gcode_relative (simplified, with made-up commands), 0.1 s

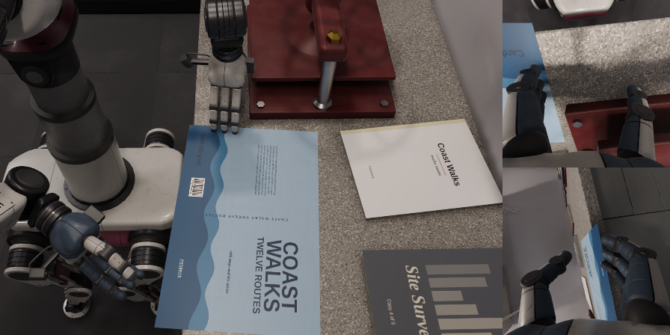R 237 -458 49, 78 -56 -27, -22 16 -96, 45, tips 0 -32 145, 23 31 146, 0 31 146, -23 31 146. L 409 -32 21, 1 5 -100, 17 98 5, 126, tips 0 75 145, 23 -74 147, 0 -74 147, -23 -74 147. Camera 431 -799 856, 2 57 -82, 100 -2 1

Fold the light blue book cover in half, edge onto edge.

T1 G91 G1 X2.5 Y-5.1 Z-7.9 A-1.7 B-2.3 C0.2 S45.7
